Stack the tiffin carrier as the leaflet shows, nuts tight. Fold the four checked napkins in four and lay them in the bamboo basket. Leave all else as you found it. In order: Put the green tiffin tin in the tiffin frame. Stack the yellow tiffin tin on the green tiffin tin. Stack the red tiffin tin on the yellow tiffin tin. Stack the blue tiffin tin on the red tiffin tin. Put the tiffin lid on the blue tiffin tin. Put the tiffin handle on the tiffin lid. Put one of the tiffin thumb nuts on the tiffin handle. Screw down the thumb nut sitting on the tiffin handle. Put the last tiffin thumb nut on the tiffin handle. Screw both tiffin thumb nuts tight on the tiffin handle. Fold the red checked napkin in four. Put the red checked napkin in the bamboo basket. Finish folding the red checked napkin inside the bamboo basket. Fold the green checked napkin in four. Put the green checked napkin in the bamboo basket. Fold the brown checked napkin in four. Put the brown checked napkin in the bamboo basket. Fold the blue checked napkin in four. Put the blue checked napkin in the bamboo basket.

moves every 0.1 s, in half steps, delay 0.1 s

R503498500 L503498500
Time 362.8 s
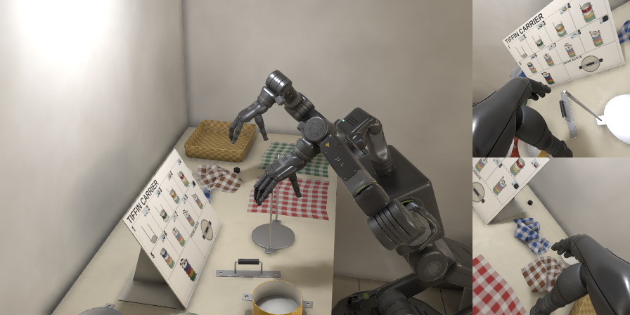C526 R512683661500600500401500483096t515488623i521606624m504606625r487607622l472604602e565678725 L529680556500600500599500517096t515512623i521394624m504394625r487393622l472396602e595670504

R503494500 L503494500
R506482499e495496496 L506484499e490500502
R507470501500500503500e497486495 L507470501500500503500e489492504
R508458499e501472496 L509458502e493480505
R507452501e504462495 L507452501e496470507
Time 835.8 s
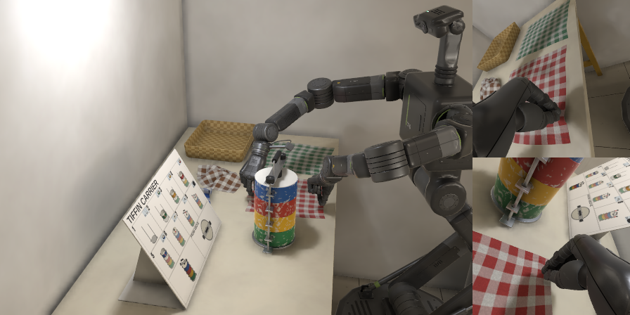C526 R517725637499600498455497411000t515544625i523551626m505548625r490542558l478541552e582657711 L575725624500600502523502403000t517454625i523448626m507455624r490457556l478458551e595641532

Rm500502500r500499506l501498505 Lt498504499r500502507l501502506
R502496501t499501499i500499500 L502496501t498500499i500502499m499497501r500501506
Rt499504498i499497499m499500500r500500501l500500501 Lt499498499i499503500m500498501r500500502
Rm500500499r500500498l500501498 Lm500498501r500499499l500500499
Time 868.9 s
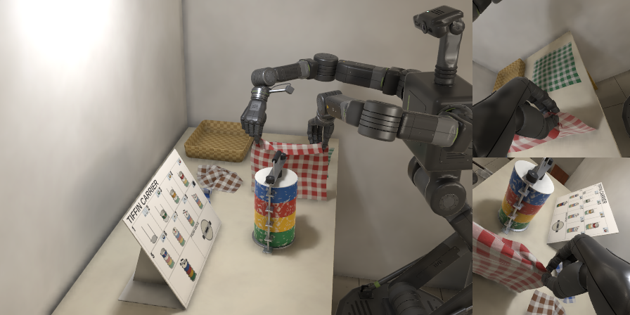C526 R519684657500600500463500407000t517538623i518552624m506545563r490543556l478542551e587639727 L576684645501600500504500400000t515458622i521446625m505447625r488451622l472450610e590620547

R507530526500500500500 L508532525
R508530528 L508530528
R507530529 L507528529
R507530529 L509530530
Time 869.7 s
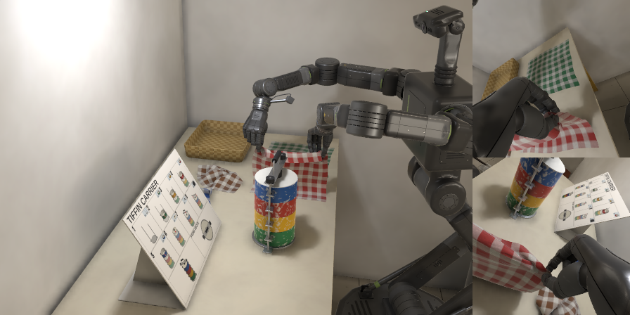C526 R521697668500600500463500407000t517538623i518552624m506545563r490543556l478542551e592645735 L578697657501600500504500400000t515458622i521446625m505447625r488451622l472450610e585624560

R507528529 L508530528e491504539
R508528528 L508528528e491508539
R510528529 L510528529
R510526529 L508526528
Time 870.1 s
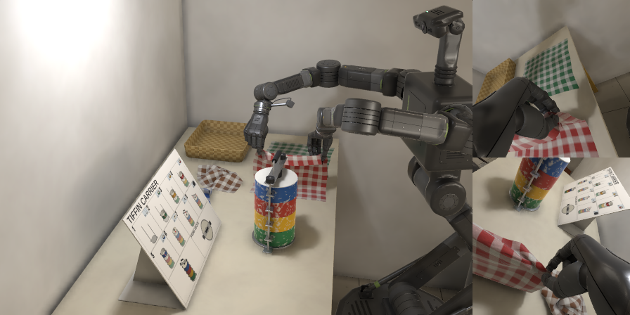C526 R522703674500600500463500407000t517538623i518552624m506545563r490543556l478542551e594647738 L579703662501600500504500400000t515458622i521446625m505447625r488451622l472450610e583625567

R508528528 L508528528
R508528528 L510528529
R507526529 L509528530
R509526530 L509526530
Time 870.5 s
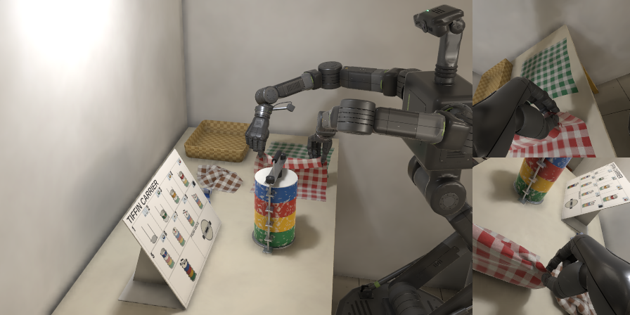C526 R524709680500600500463500407000t517538623i518552624m506545563r490543556l478542551e597650741 L581709668501600500504500400000t515458622i521446625m505447625r488451622l472450610e582629574

R509526530 L509526530
R509526530 L510526529
R507518523e510504510 L508520522
R505512517 L506512515e500506526
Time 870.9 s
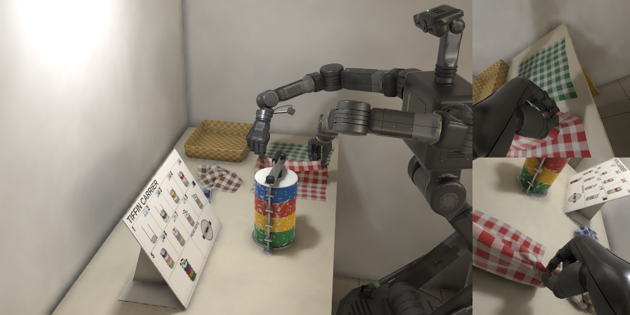C526 R525714687500600500463500407000t517538623i518552624m506545563r490543556l478542551e599653744 L582715675501600500504500400000t515458622i521446625m505447625r488451622l472450610e581632581

R504504508 L505506507
L503500503
hold
hold
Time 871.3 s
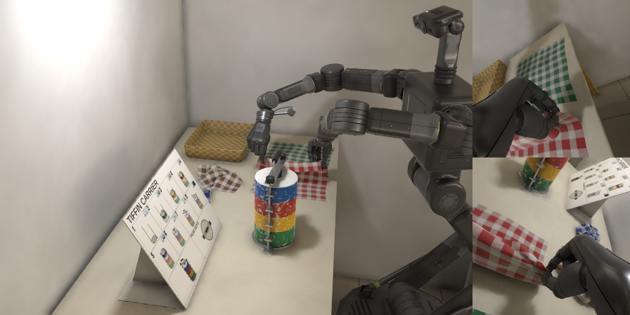C526 R525716688500600500463500407000t517538623i518552624m506545563r490543556l478542551e600653745 L582716676500600500504500400000t515458622i521446625m505447625r488451622l472450610e581632582

hold
R501498498
hold
R501498496
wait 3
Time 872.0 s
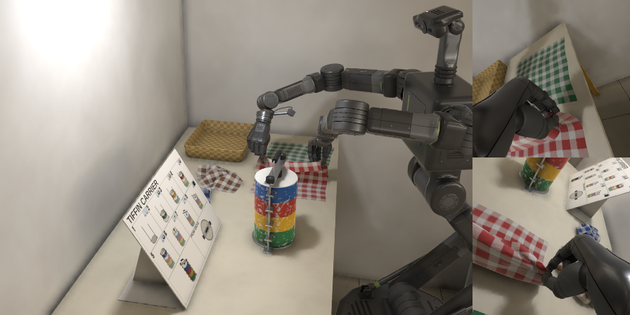C526 R525716688500600500463500407000t517538623i518552624m506545563r490543556l478542551e599653744 L582716676500600500504500400000t515458622i521446625m505447625r488451622l472450610e581632582

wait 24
R502498491 L500498490
R500498484 L498500483
R497502475 L497502475
R494504469 L497506469e498512470
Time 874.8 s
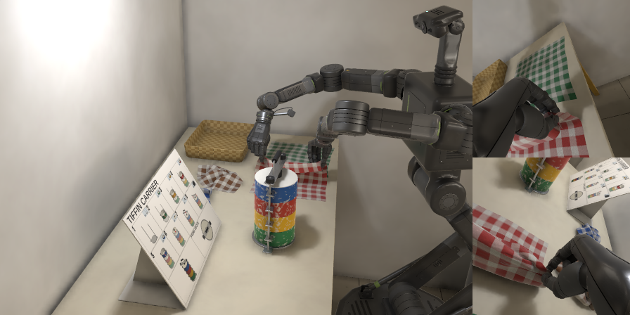C526 R525716686500600500463500407000t517538623i518552624m506545563r490543556l478542551e598653743 L582716674500600500504500400000t515458622i521446625m505447625r488451622l472450610e581632580

R495506468 L495506468e498520465
R495506468 L495508468e498526465
R497512469 L497510469e499522473
R497510469 L498512470
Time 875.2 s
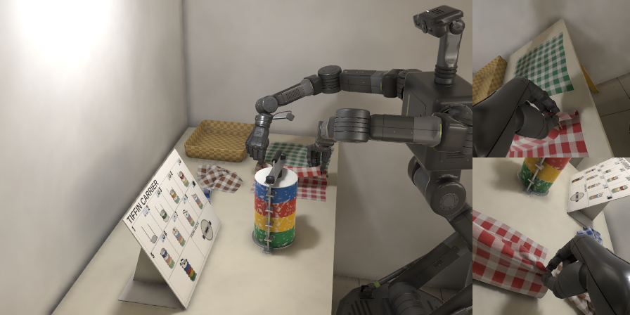C526 R523718680500600500463500407000t517538623i518552624m506545563r490543556l478542551e596654740 L581718668500600500504500400000t515458622i521446625m505447625r488451622l472450610e581636573

R496512471 L497512469
R495516468 L497516469
R496518471 L496518471e502526473
R497520475 L496522473e503538468
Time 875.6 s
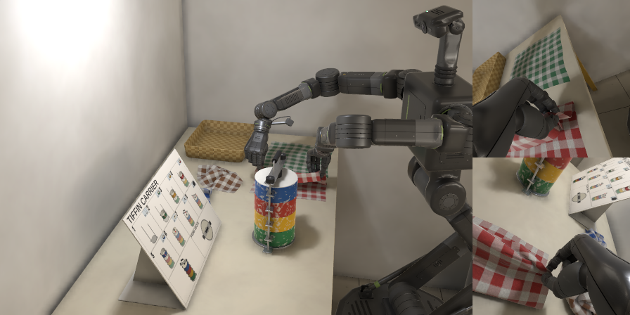C526 R522722674500600500463500407000t517538623i518552624m506545563r490543556l478542551e593656736 L579722663500600500504500400000t515458622i521446625m505447625r488451622l472450610e581639568

R500522482 L498524480e502536478
R500522487 L502522488e501526493
R501524496 L503524497499500502500
R502526501 L503526500
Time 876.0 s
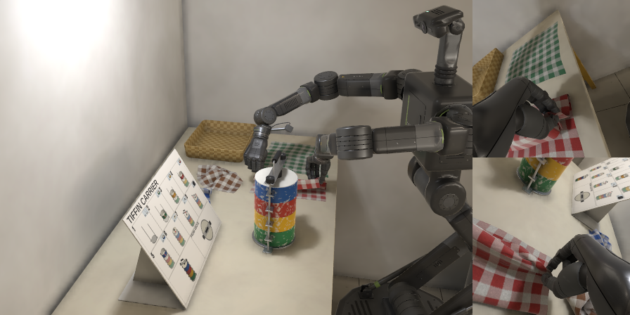C526 R522727672500600500463500407000t517538623i518552624m506545563r490543556l478542551e592659733 L579727660500600500505500400000t515458622i521446625m505447625r488451622l472450610e582645565

R502528504 L503528503
R503528503 L505530504
R503524503 L503526505
R503516503e500504497 L502518504
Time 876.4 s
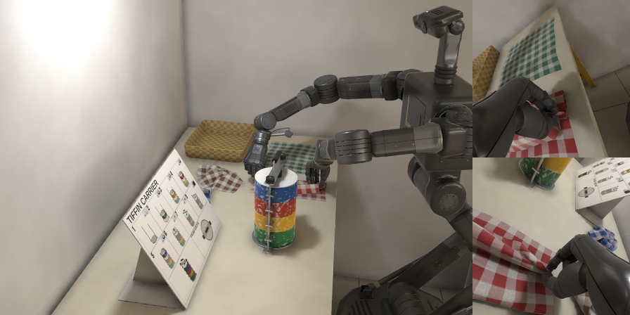C526 R522733673500600500463500407000t517538623i518552624m506545563r490543556l478542551e592662733 L579733661500600500504500400000t515458622i521446625m505447625r488451622l472450610e581649567

R502508504 L503508503
R502500501
hold
hold
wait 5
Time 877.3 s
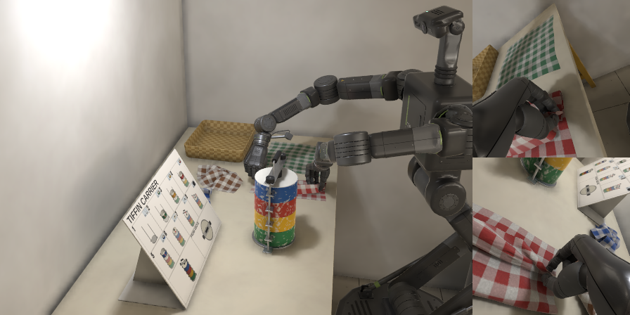C526 R522734673500600500463500407000t517538623i518552624m506545563r490543556l478542551e592662733 L579733662500600500504500400000t515458622i521446625m504448624r488451622l472450610e581650568

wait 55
Rt500515494i502486494m500500501 L503502497t502488495i499509496m500502499r500498500l499498500
R501500498t499499499i499502500m500498503r500498502l500500502 Lt501504500i500495500m499489501r499491501l497489502
R503500497t498480502i497523502m500499508r500498507l501497504 L501504496t500524503i499482501m500479502r499473501l498474502
R501498496t498472501i497532501m500499510r500498506l501498507 L501502496t500533502i499470500m500475501r499470501l501468500e502514494
R502498494t499469501i498531501m500500508l501498506 L501500493t500530502i499469500m500481501r501479499l503475498e505520488
R501500493t499476499i499519499m500499503r500500502 L501502493t500522499i500474498m500481499r501490499e504522485
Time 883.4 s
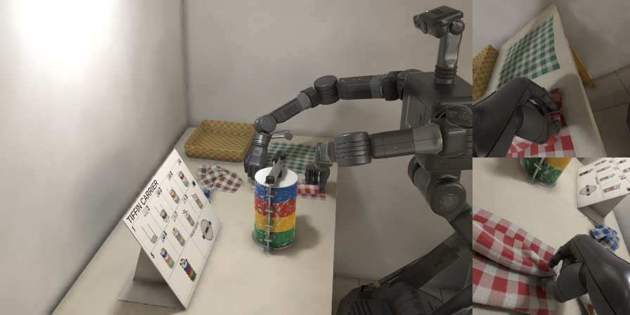C526 R522734673500600500463500407025t515519625i515575626m506544572r490540562l479539556e592662732 L579734661500600500504500400038t515480625i521428626m504426626r487425623l471422611e582652567

R501500493t500487498i500506499m500500502r500500502l500500502 L499502492t500515499i500483498m500485499r501493498l501495498
R501498493i500501500m500500501r500500502 L501502493t500510498i500494499m500487499r500494499
R501498493t500501500i500498500r500500503 L501500493t500506499i500504501
R501498493t500513501i500489500m500500498r500500501l500500499 L501500493t500492501i500509502m500501501r500502500l500503500
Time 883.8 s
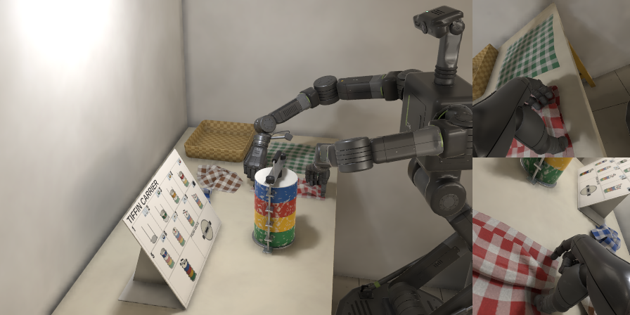C526 R522734672500600500463500407047t515502623i515586625m506543574r490540564l479539559e592662731 L579734660500600500504500400074t515498623i521408624m504411624r488416621l472414609e582653565

R501498493t501523500i502481498m500500497r500500497l501500497 L502500491t501480501i500512502m500507501
R501498493t501525498i502479497m500500497r500500497 L500500490t501472499i500514500m500510500
R501498493t501517498i501487498m500500497r500500497 L500500490
R501498493t500508499i500495500m500500497r500500497l501500498 L499502492t501486498i500510499m500508500r500505500l500505500
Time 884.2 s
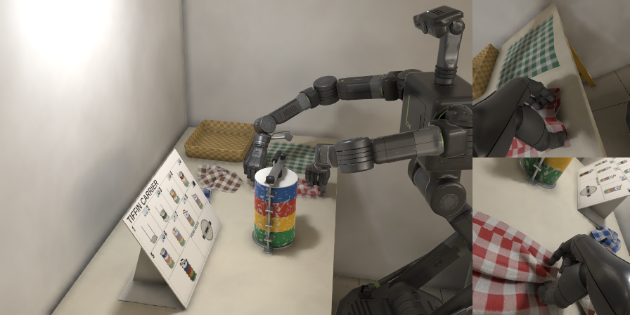C526 R522734671500600500463500407015t516525623i517565623m506543571r490540563l479539557e591662731 L579734659500600500504500400043t516477624i521421625m504417625r488418622l472417609e582653564

R501498493t500501501i499500501m500500497l500500498 L501500493t500495499i500508499m500508500r500510500l500509500
R501496493t499499501i499501501m500500497r500500497l500500498 L502500491t500501500i500505500m500507500r500510500l500510500
R501496493i499501501m500500497r500501498l500501498 L500500490t499504501m500505500r500508500l500508500
R501498493t500499501m500501498l500501499 L500500490m500503500r500505500l500505500
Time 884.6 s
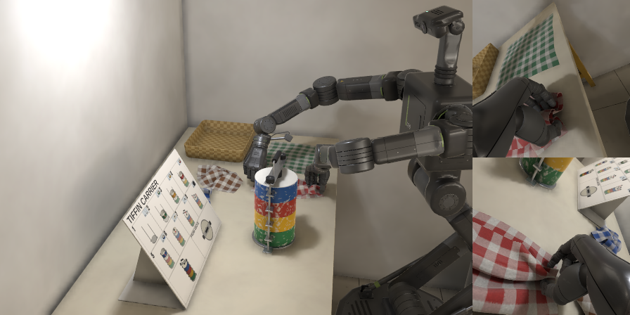C526 R521734670500600500463500407011t515528623i516564624m506543568r490540560l479539554e591662730 L579734658500600500504500400028t516470622i520429625m504426625r488428622l472426609e583653563

R499498492m500501500r500501501l500501500 L499500492t500504501r500504500l500503500
R501498493m500500502r500501502l500500502 L501500493t500503501l500502500
R501498493m500500503r500500503l500499503 L501500493r500502500l500502500
R501500493m500499504 L500500490t500502501
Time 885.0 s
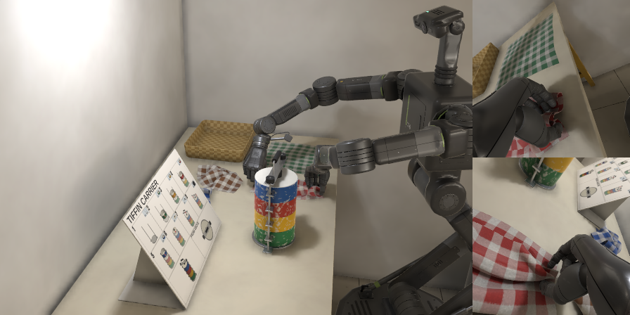C526 R521734669500600500463500407013t515526624i516565625m507544567r490541560l479540555e591662729 L578734657500600500505500400031t515474624i521429625m504428625r488433622l472430609e583653562

R501500493i500501500r500500502l500499502 L500500490
R501498493m500500503r500500502 L499500492t500502500r500501500
R501490496t500499500l501500501 L499492494m500501500l500501500
R503482497l501500501 L499484494
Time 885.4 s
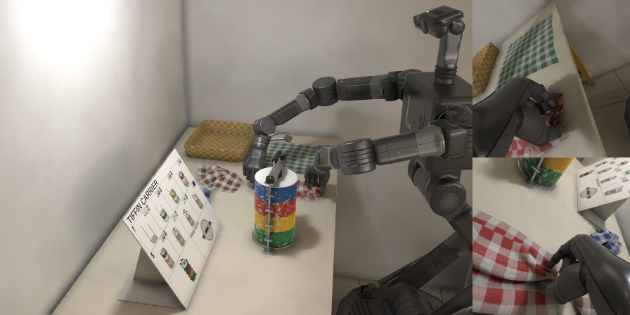C526 R521734667500600500463500407013t515526624i516566625m507543571r490541563l478539557e590662729 L578734656500600500504500400031t515475624i521429625m504428625r488434622l472431609e583652561

R501470498r500500501 L501472498
R501464498t500494501i500507501m500500502r499500502l500500502 L503464500
R501462498t500489501i500513501 L503462500m500500501
R503466500t500485500i499517500 L503468497t500504501i500497501m500497501r500491500l501491500
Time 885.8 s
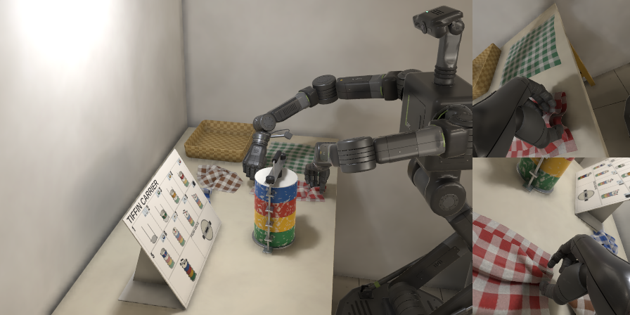C526 R521728667500600500463500407018t515523625i516569625m507543573r490541565l479539559e590659730 L578729656500600500505500400032t515476624i521429625m504429625r488434622l472432609e583649560

R504480498 L501478498t500510501i500491501m500491501r500487500l500486500
R501490498 Lt500514500i500487500m500487500r500483500l500485500
Rt500497500i500502500 Lr500489500l501491500
Lr500493500l501496500
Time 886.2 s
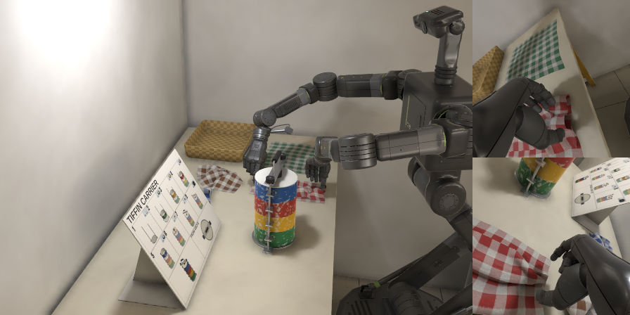C526 R521725667500600500463500407038t515510624i515584625m507543574r490541565l479539559e590658731 L578725656500600500504500400053t515487625i521419626m504419626r488419622l472418609e583647559

Ll500497500
hold
R507498498t500501500 L501500498500502500500t500498500i500502500m500502500r500502500l499500500
R518498497 L500502497500504500500l500501500
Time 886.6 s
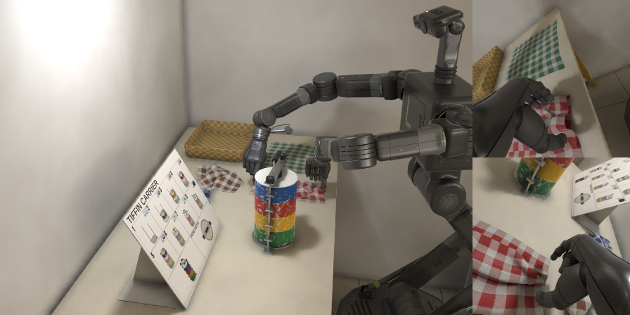C526 R521725667500600500463500407040t515509625i515584625m507543574r490541565l479539559e590658731 L578725656500600500504500400060t515490624i521416625m504416625r488415622l472414609e583648560

R528498497500498500500e507488516 L497506497500506500500
R537498496500496500500e512490520 L495508496503510500500e500506500
R539500496500496500500e514494521 L493510496503512500500e502510501
R539504496500496500500e515500520 L493510496502512501500
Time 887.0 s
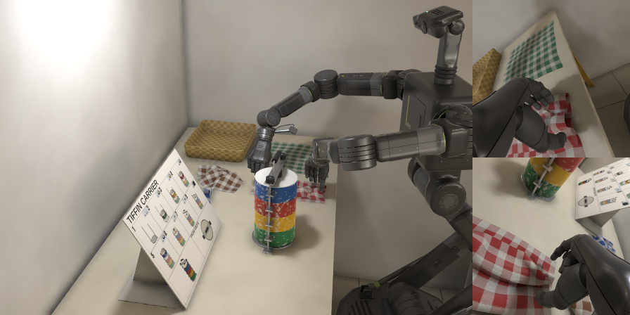C526 R527725667500600500465500406039t515510624i515584625m507543574r490541565l479539559e593656735 L577727655500600501498501400056t515489624i521418625m504418625r488417622l472415609e583649560

R537506496500496500500e512502517 L495510496500510500500
R532508495500496500500e511504514 L497510497500512500500
R527508496500496500500e510506510 L500512497
R521508496500496500500e506502508 L501512498
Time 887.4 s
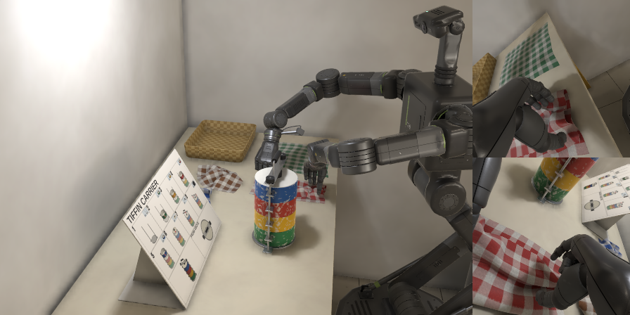C526 R533727667500600500467500405039t515510624i515584625m507543574r490541565l479539559e595657738 L576730655500600501491501400056t515489624i521418625m504418625r488417622l472415609e583652560

R517510498498496499500 L501512498500502500500
R511512499 L501512498
R504514498500498500500 L501512498
R503520497 L503512500
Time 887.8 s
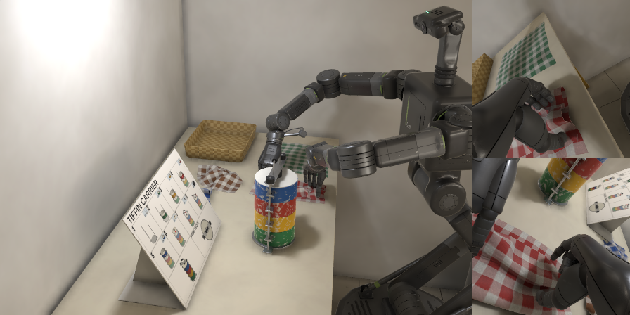C526 R535730667500600499469499405039t515510624i515584625m507543574r490541565l479539559e596658739 L575732655501600500490500401056t515489624i521418625m504418625r488417622l472415609e583654560

R503522497 L501512498
R501520498 L501508498
R501512498 L503506497
R501504498
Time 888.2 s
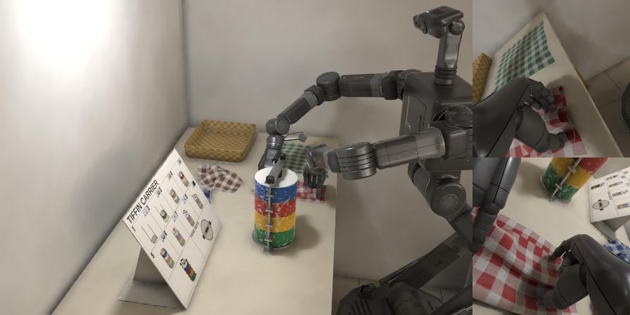C526 R535734666500600499470499405039t515509624i515584625m507543574r490541565l479539559e595660738 L575734655500600501490501401056t515489624i521418625m504418625r488417622l472415609e583656561

hold
hold
Rt500494500i500506500 Lt500506500i501494500m500493500r500494500l500495499
Rt500486499i500511500 Lt500513500i501487500m499486500r500489500l500491498
Rt500478498i500514500 Lt500521499i501479499m499478499r500485500l500488496
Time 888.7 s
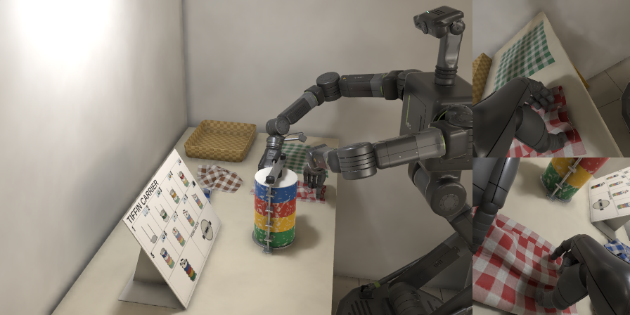C526 R535734666500600500470500405046t515505624i515590625m507543574r490541565l479539559e595660737 L575734655500600501490501401065t515492624i521412625m504413625r488412622l472410609e583656561

Rt500475495i500516498 L503504497t500526496i500479497m499473498r500484500l500487495
Rt501479494i501513498 Lt501524494i500489499m500475498r500490500l500490495
Rt501489496i501511497 Lt501515494m500481497r500492500
Rt500500501 Lt500501500r500495500l500497498
